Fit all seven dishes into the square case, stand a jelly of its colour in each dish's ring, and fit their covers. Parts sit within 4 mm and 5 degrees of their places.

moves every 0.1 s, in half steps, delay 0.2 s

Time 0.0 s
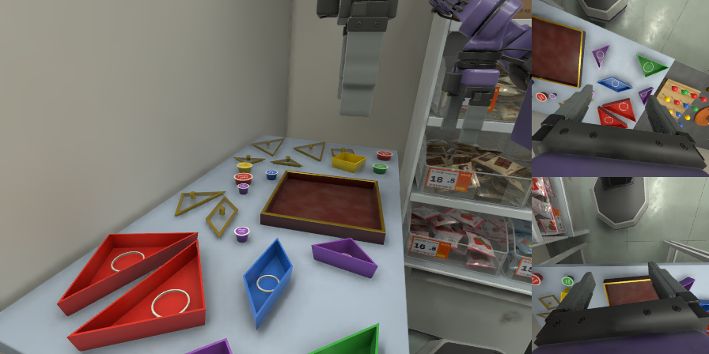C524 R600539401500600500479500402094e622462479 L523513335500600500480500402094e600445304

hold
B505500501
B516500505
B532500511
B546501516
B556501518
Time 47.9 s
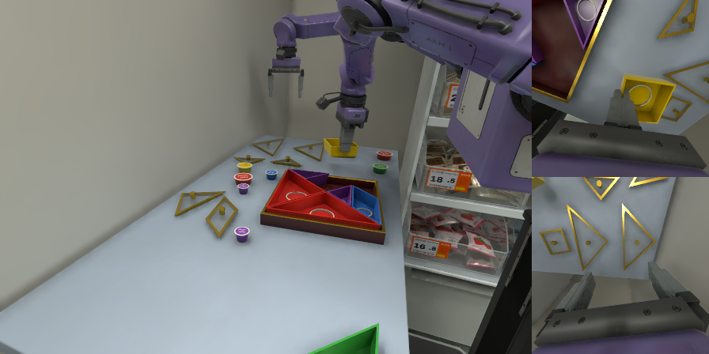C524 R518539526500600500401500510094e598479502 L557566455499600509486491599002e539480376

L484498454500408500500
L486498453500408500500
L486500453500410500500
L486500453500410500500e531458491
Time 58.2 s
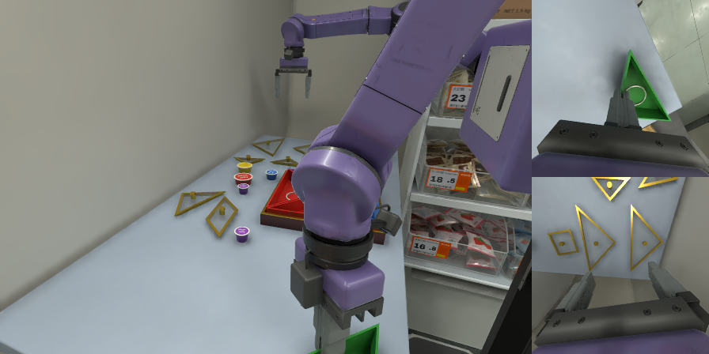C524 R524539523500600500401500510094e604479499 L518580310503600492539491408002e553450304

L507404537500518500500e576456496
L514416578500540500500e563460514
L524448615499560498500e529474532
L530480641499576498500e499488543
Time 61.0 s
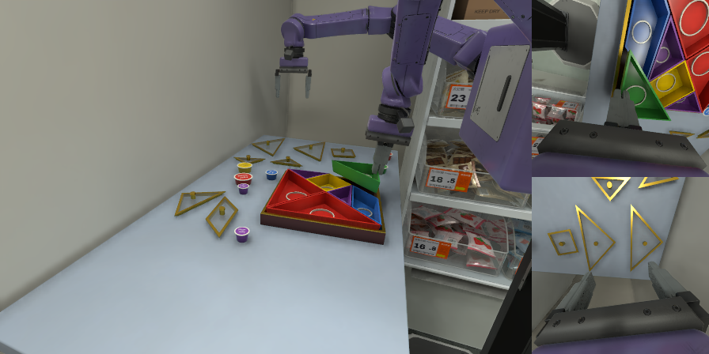C524 R524539523500600500401500510094e604479499 L569568420492600503404491527002e554456360

L503524501
L503540501501500502500
L501548502
L500542500
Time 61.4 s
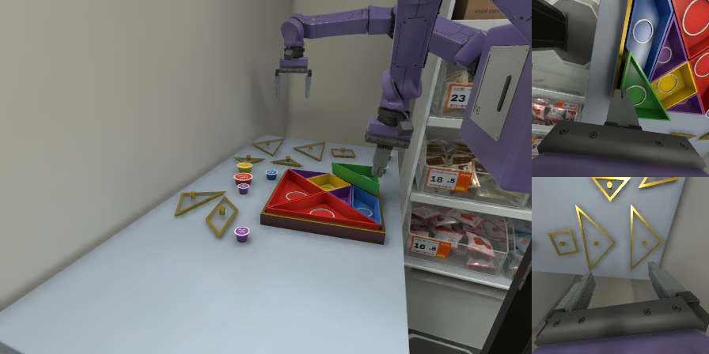C524 R524539523500600500401500510094e604479499 L569570420492600503404491527002e554456361

L500530500
L499516498
L500508500500500500511
L500504500
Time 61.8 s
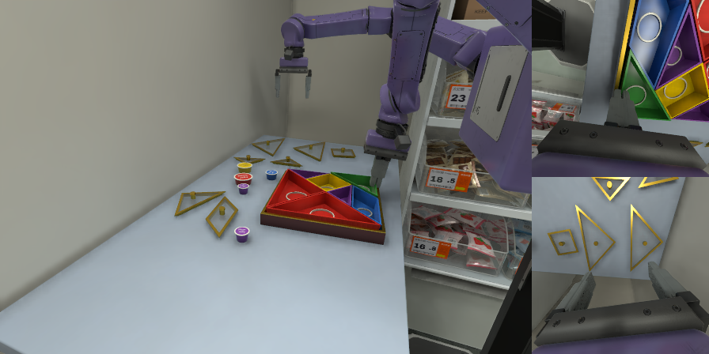C524 R524539523500600500401500510094e604479499 L569577420491600503404491527002e555459366

hold
hold
hold
hold
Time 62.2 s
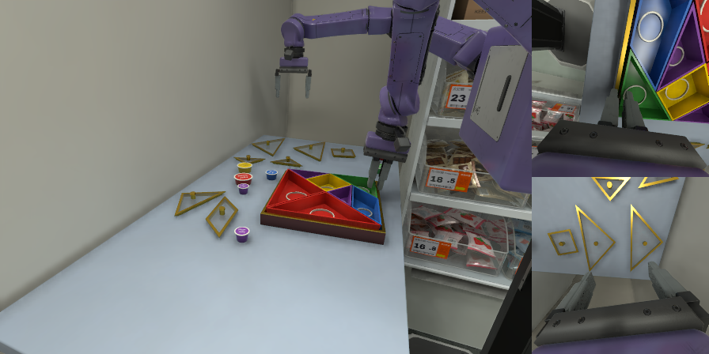C524 R524539523500600500401500510094e604479499 L569578420491600503404491527013e555460367

L499484498
L493468495
L465454479494492501500
L432452458487486500500e468486440
L400466438482478500500e456494435
L381482427479476499527e454504438
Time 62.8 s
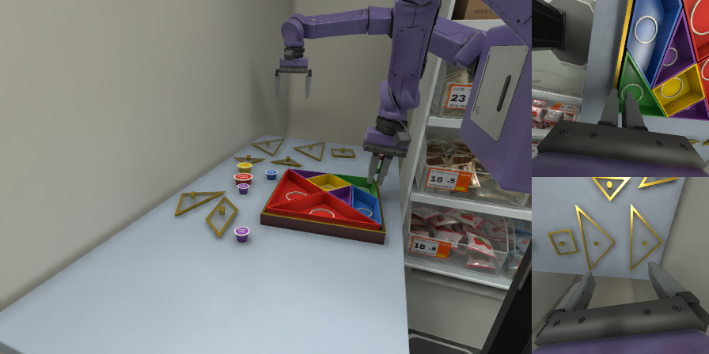C524 R524539523500600500401500510094e604479499 L568574419491600502404491527013e555457364

L373494420477472498500e458510447
L371498419475472499500e462514454
L373498420475472499500e464518460
L371500419475472499500e465522466
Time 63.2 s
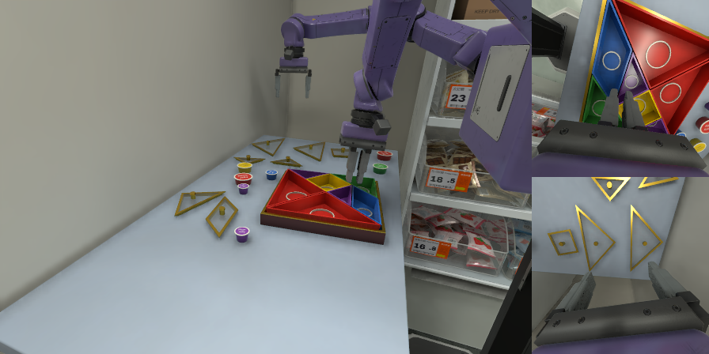C524 R524539523500600500401500510094e604479499 L549570408492599490401493514013e547457353

L371500419476472496500e468526471
L371500419476472496500e469530478
L371498421477472494500e470536484
L374498422477472494500e468542489
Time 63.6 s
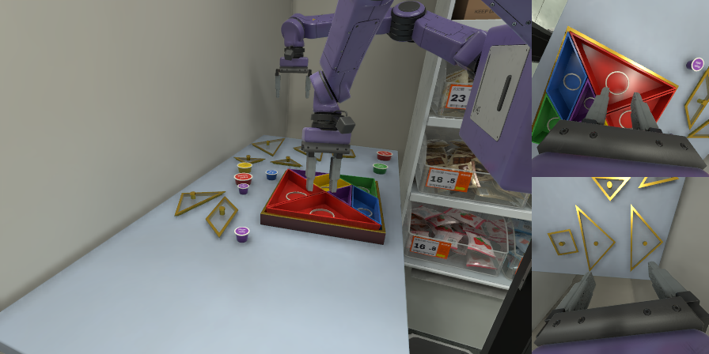C524 R524539523500600500401500510094e604479499 L527569394497597475400496498040e541461346

L374498422477472494500e467548496
L378502424477472494500e466556503
L394516434481476494500
L417532450485482496500
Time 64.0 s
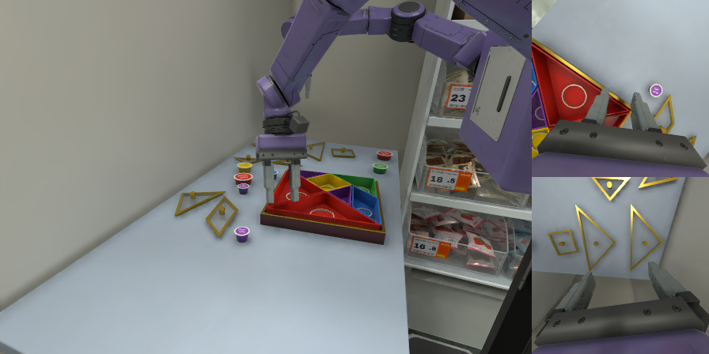C524 R524539523500600500401500510094e604479499 L506569381506592462402499482040e535468343

L448538468490488498500
L474534484
L491522495
hold
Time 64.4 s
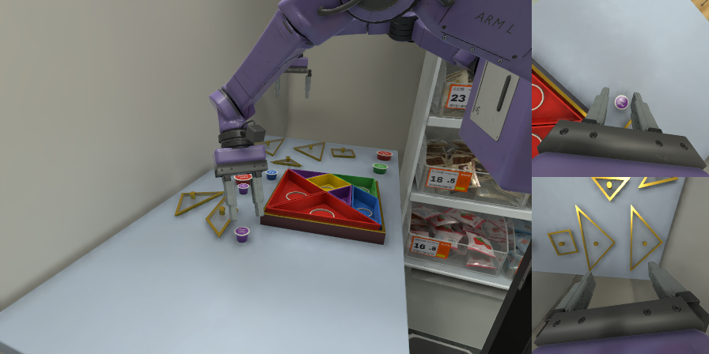C524 R524539523500600500401500510094e604479499 L490573371515588455405501470040e530478345

hold
L500502500
hold
hold
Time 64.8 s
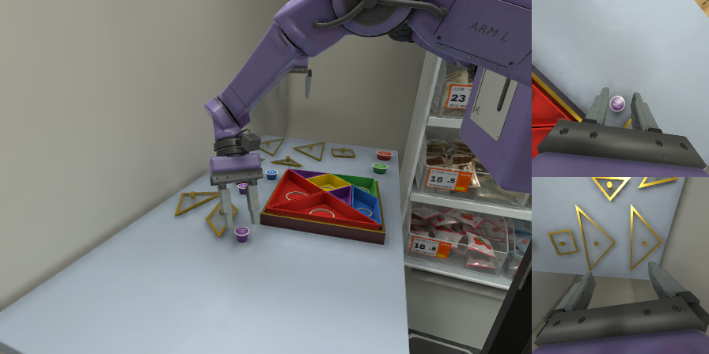C524 R524539523500600500401500510094e604479499 L489576370515588454405500469040e529481346

hold
L501508502
L501518502
L501522502
L499520503
hold
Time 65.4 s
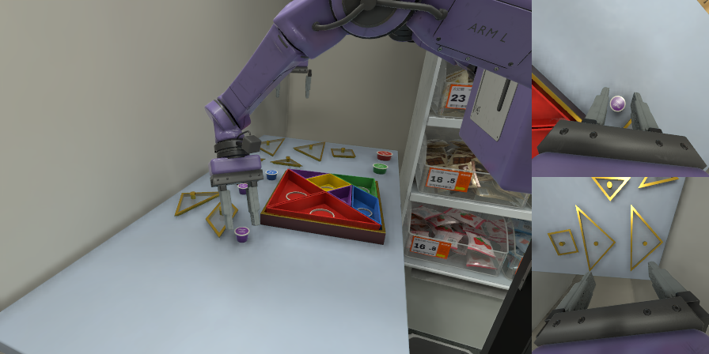C524 R524539523500600500401500510094e604479499 L489577370515588454405500469040e529481346

L500508500
hold
hold
hold
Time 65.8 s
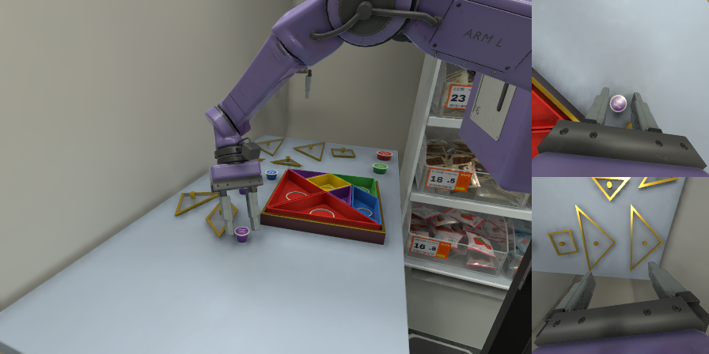C524 R524539523500600500401500510094e604479499 L489580371515588454405500469040e529483347

L500500500500500500487
hold
hold
hold
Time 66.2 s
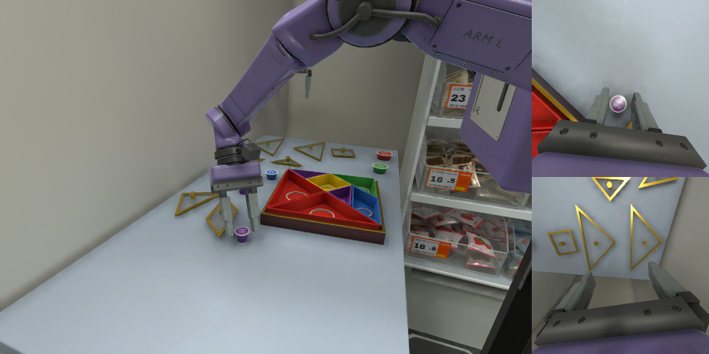C524 R524539523500600500401500510094e604479499 L489580371515588454405500469029e529483347

hold
L502500499500500500497
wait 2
L500500500
hold
L500490500
L500476500
L506446504500496500500
L521416512500490500500e518448487
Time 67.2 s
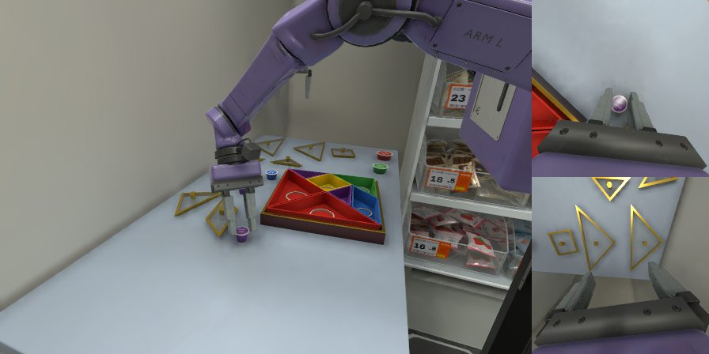C524 R524539523500600500401500510094e604479499 L489580371515588454405500469030e529483347

L550408529500478500500
L587426549500460500500
L618458567499446498500
L634482576499438498500
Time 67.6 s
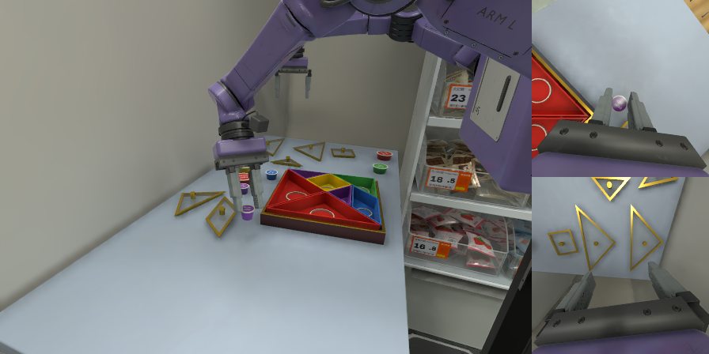C524 R524539523500600500401500510094e604479499 L494567373518588456408500462030e531475345

L638494581499434498500e529466523
L639498583501432497500
L639500583501432497500
L639500583501434497500
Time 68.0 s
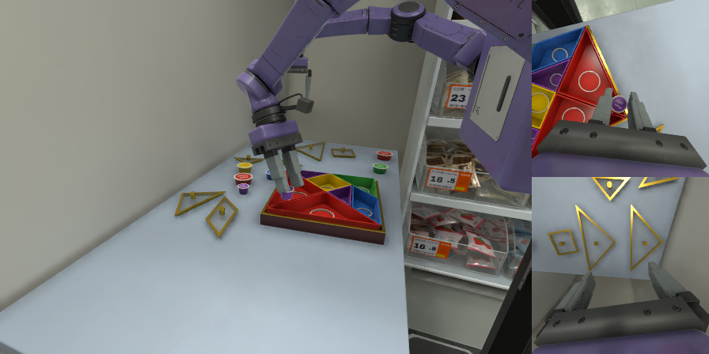C524 R524539523500600500401500510094e604479499 L516563386532588465427499432030e537467349

L629506576500438500500
L614514568500446500500
L584524552500458500500
L552528532501474497500
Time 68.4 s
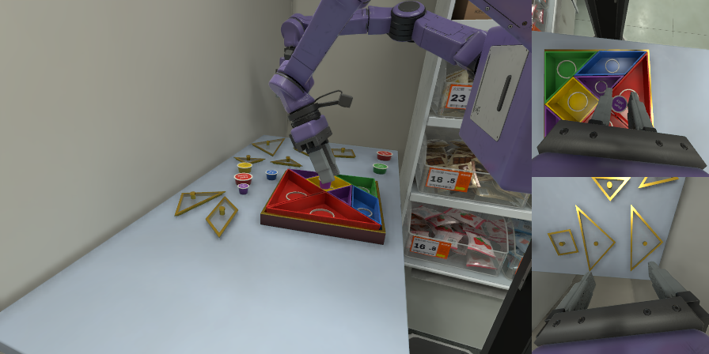C524 R524539523500600500401500510094e604479499 L538564400543588479457500410030e543462353

L523524515
L509516505502494499500
L503508501
L503504501
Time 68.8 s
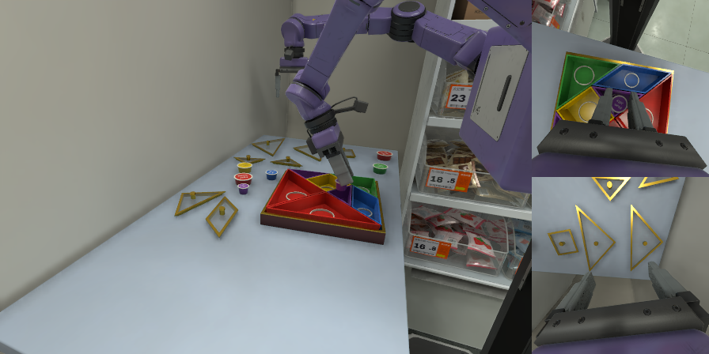C524 R524539523500600500401500510094e604479499 L547568405546587486471500404030e545462357

hold
hold
hold
L500510500
L501522502499500498500
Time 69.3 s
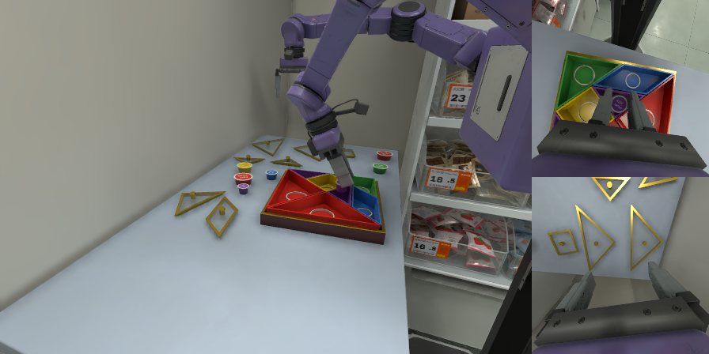C524 R524539523500600500401500510094e604479499 L547568405546588486472500404030e545462357

L501536502
L501542502
L500538500
L500526500
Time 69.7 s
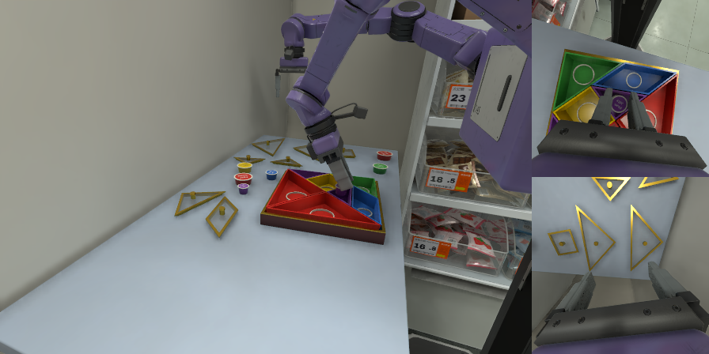C524 R524539523500600500401500510094e604479499 L547571406547587486472500404030e544464358

L500514500
L500508500501500502503
hold
hold
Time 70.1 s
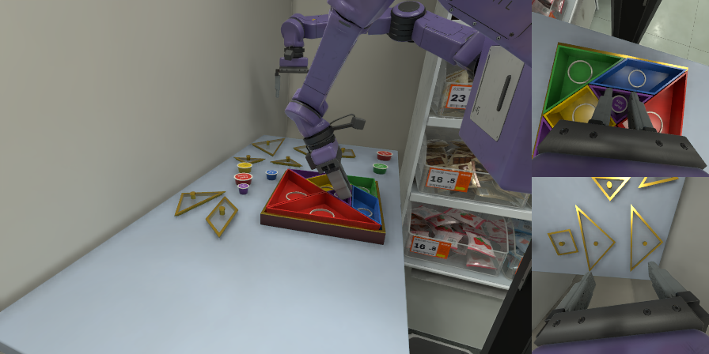C524 R524539523500600500401500510094e604479499 L547577406547587486472500404030e542467360

hold
L500486500
L496468500498502501500
L479444504502508508500
